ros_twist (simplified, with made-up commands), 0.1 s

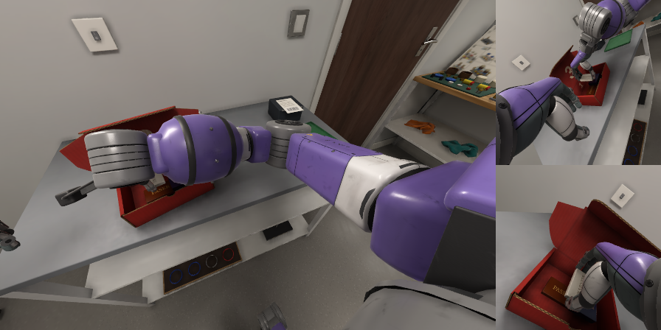R 527 32 107, 18 0 -98, 98 1 18, 60, tips 15 9 124, 21 83 126, 4 84 125, -12 83 122. L 411 244 175, 11 -13 -99, -63 75 -17, 40, tips 15 -19 125, 21 -75 125, 4 -74 125, -12 -75 121. Base. Head -33 48. Camera 167 -42 442, 56 -36 -74, -54 -84 0

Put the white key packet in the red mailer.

right_twist: {linear: {x: 0.045, y: 0.021, z: -0.138}, angular: {x: 0.02, y: 0.20, z: -0.01}}
right_gripper: {position: 0.045}
right_thumb: {thumb_x: 0.000, thumb_y: 0.000, thumb_z: 0.000}
right_index: {index_x: 0.000, index_y: 0.000, index_z: 0.000}
right_middle: {middle_x: 0.000, middle_y: 0.000, middle_z: 0.000}
right_ring: {ring_x: 0.000, ring_y: 0.000, ring_z: 0.000}
left_twist: {linear: {x: 0.000, y: 0.000, z: 0.000}, angular: {x: 0.00, y: 0.00, z: 0.00}}
left_gripper: {position: 0.041}
left_thumb: {thumb_x: 0.000, thumb_y: 0.000, thumb_z: 0.000}
left_index: {index_x: 0.000, index_y: 0.000, index_z: 0.000}
left_middle: {middle_x: 0.000, middle_y: 0.000, middle_z: 0.000}
left_ring: {ring_x: 0.000, ring_y: 0.000, ring_z: 0.000}
cmd_vel: {linear: {x: 0.000, y: 0.000}, angular: {z: 0.00}}
head: {pan: 0.00, tilt: 0.00}
